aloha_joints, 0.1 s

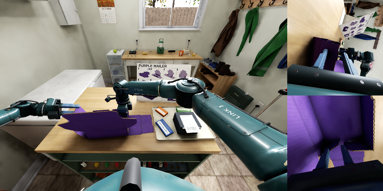R joints 85 -5 -103 57 -77 82 -29, 473 67 77, -18 1 -98, 98 -2 -18, 34. L joints 67 65 -87 65 -18 67 -20, 523 337 134, 27 -88 -38, 0 -40 92, 45. Torso joints 479. Base. Camera 112 -8 539, 78 -7 -62, -9 -100 0
[1.169, 1.134, -1.515, 1.136, -0.321, 1.176, -0.350, 0.41, 1.491, -0.086, -1.792, 0.987, -1.351, 1.431, -0.501, 0.31, 0.479, 0.000, 0.000, 0.000]

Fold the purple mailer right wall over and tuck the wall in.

[1.109, 1.105, -1.472, 1.183, -0.221, 1.141, -0.362, 0.41, 1.475, -0.087, -1.806, 0.982, -1.367, 1.411, -0.503, 0.31, 0.479, 0.000, 0.000, 0.000]
